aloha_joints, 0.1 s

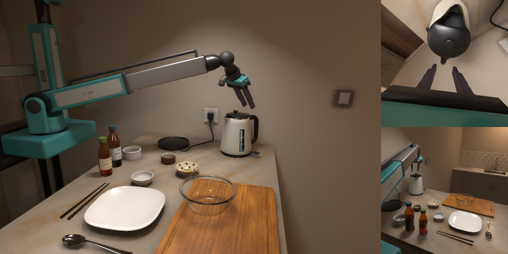R joints -20 103 335 13 -73 -23, 942 377 247, 40 36 -84, -67 74 0, 52. Torso joints 669. Camera 990 -885 488, -26 92 -28, 96 27 0
[-0.342, 1.798, 0.335, 0.221, -1.266, -0.407, 0.40, 0.669]

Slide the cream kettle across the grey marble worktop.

[-0.344, 1.786, 0.339, 0.218, -1.253, -0.402, 0.40, 0.669]
